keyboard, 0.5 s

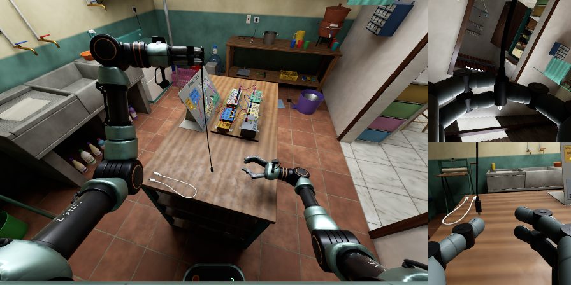R 156 632 420, -95 3 31, 31 0 95, 32, tips 0 -25 145, 12 24 146, -12 24 146. L -26 164 466, 98 8 17, -19 34 92, 8, tips 0 14 128, 12 -11 130, -12 -11 130. Base. Head 0 48. Camera 746, 0 74 67, 100 0 0

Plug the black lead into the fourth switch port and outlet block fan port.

L> d58 r15 s2 x8 thumb 0 0 1 index 0 1 -1
